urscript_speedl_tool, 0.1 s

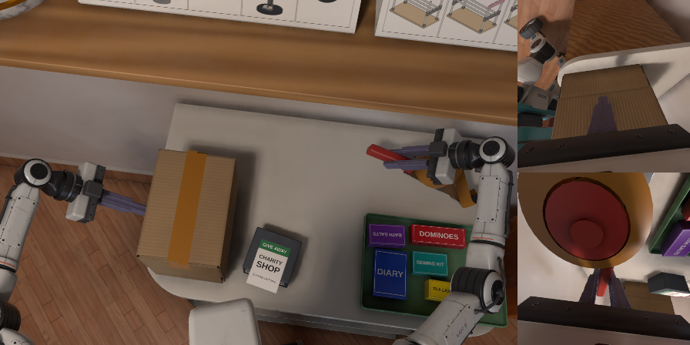R 347 1123 501, -70 67 24, -31 2 -95, 22. L -279 1109 359, 74 67 -7, 10 0 100, 0. Base. Camera 1239, 1 92 38, 100 -1 0

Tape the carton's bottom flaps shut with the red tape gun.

speedl(in_tool([0.187, -0.063, 0.083, -0.03, 0.40, 0.11]), a=5) # right
rq_move(231) # right
speedl(in_tool([0.000, 0.000, 0.000, 0.00, 0.00, 0.00]), a=5) # left
rq_move(255) # left
set_base([0.000, 0.000, 0.00])
